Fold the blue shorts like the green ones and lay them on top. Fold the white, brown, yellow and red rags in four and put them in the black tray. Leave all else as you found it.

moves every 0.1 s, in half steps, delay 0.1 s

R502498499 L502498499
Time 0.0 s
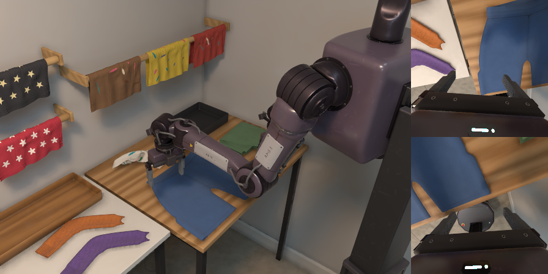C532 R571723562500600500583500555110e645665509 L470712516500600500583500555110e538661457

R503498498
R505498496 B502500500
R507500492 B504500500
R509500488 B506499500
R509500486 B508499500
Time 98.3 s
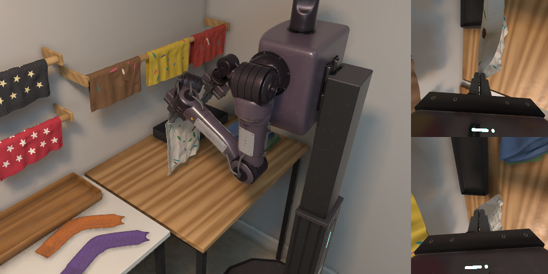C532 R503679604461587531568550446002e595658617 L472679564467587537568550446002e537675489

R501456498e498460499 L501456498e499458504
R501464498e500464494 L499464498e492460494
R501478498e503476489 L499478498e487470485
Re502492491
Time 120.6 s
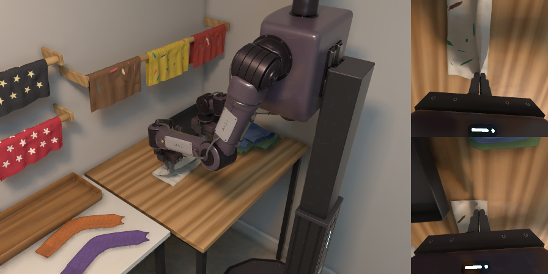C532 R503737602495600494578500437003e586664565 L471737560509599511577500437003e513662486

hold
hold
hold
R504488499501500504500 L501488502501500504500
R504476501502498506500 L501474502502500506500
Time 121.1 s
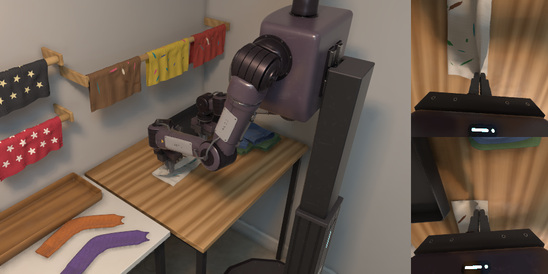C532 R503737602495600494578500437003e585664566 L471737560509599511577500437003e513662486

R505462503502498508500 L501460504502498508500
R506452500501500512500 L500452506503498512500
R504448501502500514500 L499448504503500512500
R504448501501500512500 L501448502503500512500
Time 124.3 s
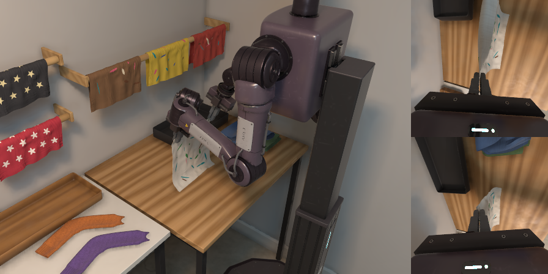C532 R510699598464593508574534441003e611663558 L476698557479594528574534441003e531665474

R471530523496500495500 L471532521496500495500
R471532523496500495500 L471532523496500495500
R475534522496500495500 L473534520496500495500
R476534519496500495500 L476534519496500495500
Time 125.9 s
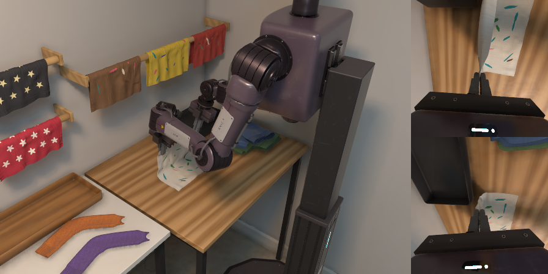C532 R495721610474596501576522439003e587664561 L462721569489597520576521439003e509661483

R514506485499502496500 L514504485499500496500
R520510477498500494500 L523510479499502496500
R523512472498500492500 L526514474498502494500
R526516474498502492500 L525516472500500492500
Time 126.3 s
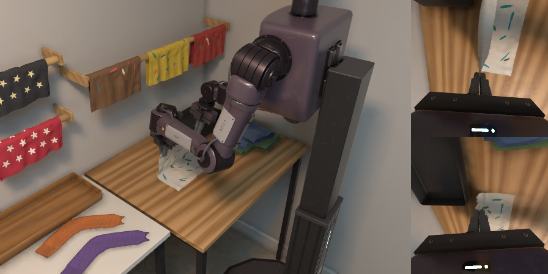C532 R497723607476597500577519439003e589664561 L464722566491598519576519438003e511662481

R526520474498502492500 L523518472500500492500
R524522474498500492500 L524522474498500492500
R522522477498500492500 L522524477498500492500
R523526479498500492500 L521526479498502492500
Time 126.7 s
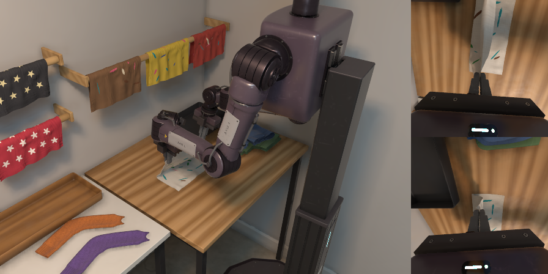C532 R503727601482598499577514438003e593665561 L469727560497598518577514438003e515663479

R520528477498500492500 L520528477498502494500
R519530480500500494500 L519530480498500494500
R518532482500500494500 L518532482498500492500
R516532485498500492500 L516532483498500492500
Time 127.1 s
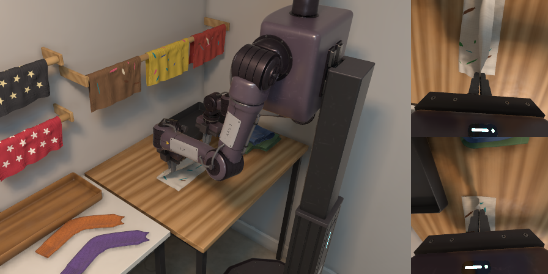C532 R507733597488599498578508437003e595665561 L473733555502599517577509437003e517663476

R514532485496502493500e495500506 L514532485498500494500
R511530488496502495500 L513532488498500494500
R510528493499500496500 L510528491498500494500
R507520494499500496500 L507520496
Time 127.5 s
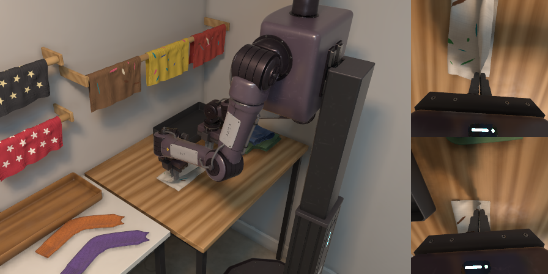C532 R510741594493600496577503437003e595665561 L476741552508599515578504437003e516663476

R503514495 L505512496499500498500
R501506498 L503506497
hold
hold
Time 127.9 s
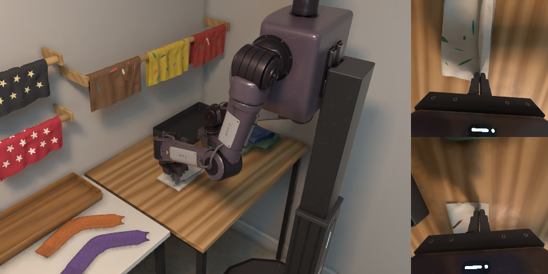C532 R510745593495600496577502437003e594665562 L477745551510598515578502437003e516663476

hold
R501490502 L499490502501500502500
R495482506501500502500 L495480504501500504500
R490474509502498506500 L492470507501500504500
R487466514502498506500 L490464509502500506500
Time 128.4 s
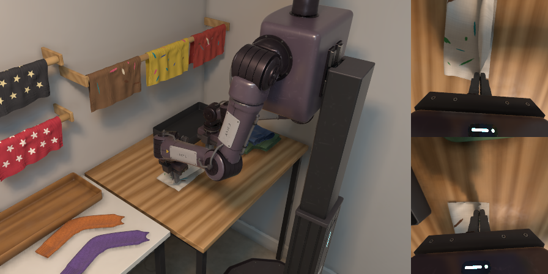C532 R510743593494600496577502437003e594665562 L476742552508598515578503437003e516663476

R484466515504500505500 L487462514504500507500
R482468516504500505500 L486464515504500505500
R482472516502500506500 L484466515502500506500
R480472518502500508500 L480468516502500506500
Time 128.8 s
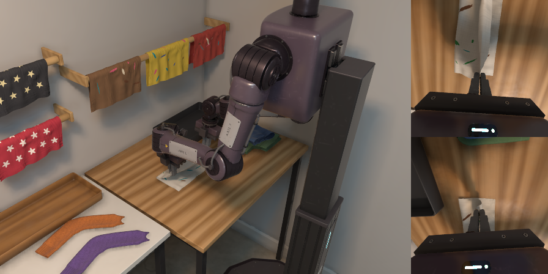C532 R506736597490599498578507437003e593665562 L473735555504598517578508437003e516663477

R478472519502500508500 L478468519502500506500
R475472520502500508500 L478466519502500508500
R475476520502498506500 L476470519502500508500
R475482520502498506500 L473478520500498506500
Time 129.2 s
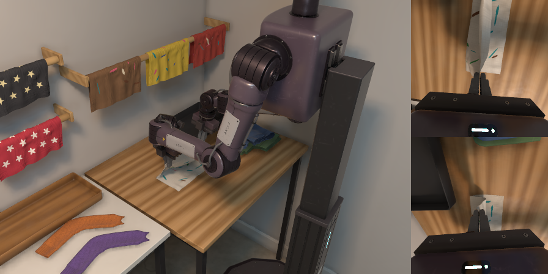C532 R500730601484599500577512438003e591665563 L468728559499598519577512438003e514663479

R473490522502500508500 L473488522502498506500
R475496522502500506500 L474494524504500505500
R475500522502500506500 L471498523504500505500
R473502520502500506500 L471498523
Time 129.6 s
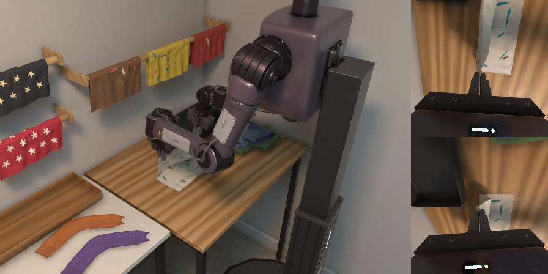C532 R494727606480598501577516438003e586664564 L462725564495598520577517438003e510661482

R475504520502500506500 L473500520503500503500
R480508518501500504500 L476500519504500505500
R486508515501500504500 L483500513
R490504509 L489498512
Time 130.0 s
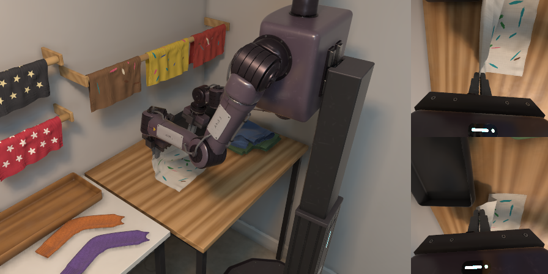C532 R489729611476597501576519438003e580663566 L455725569492597522576520439003e504659485

hold
R500500500 L500498500
hold
hold
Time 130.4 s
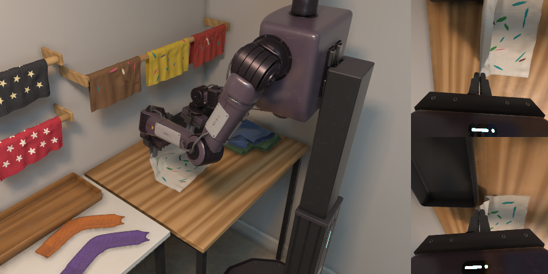C532 R487730612476597502576520439003e579663567 L453725571492597522576521439003e503658486

hold
hold
hold
hold
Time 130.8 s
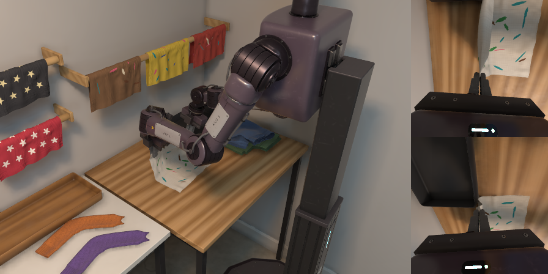C532 R487730612475597502576520439003e579662567 L453725570492597522576521439003e503658486

hold
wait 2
R505496496502498499500 L508494493501498502500
R506492492502496499500 L516492485501496502500
R508492485502492501500 L524490476500494500500e527514484
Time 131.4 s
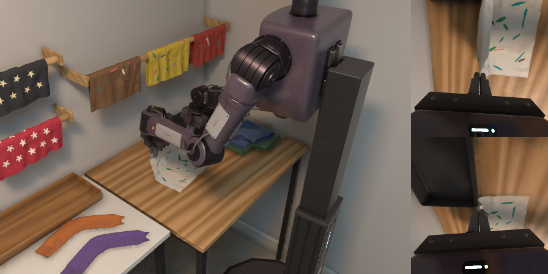C532 R487729612476597502577520439003e579663567 L454725570491597522577521440003e503659485

R513494480502490501500 L531490470500492500500
R517494480502492499500 L535494471500492500500
R518496482502494499500 L533498472502492499500
R522504481502496501500 L531504472502496501500
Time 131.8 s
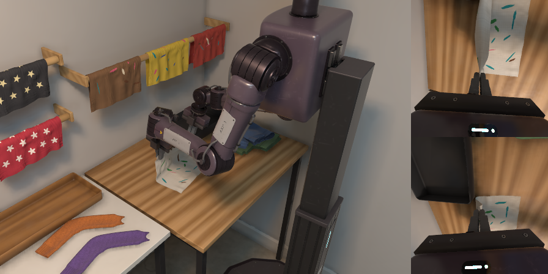C532 R490728608476597502580521445003e583664566 L461723564490597522580521444003e510662479

R527510478502498501500 L531510472
R530514475503500503500 L532514474502500501500
R531516476505500503500e536502494 L532516474505500503500
R527518480505500503500e533502499 L533520476505500503500
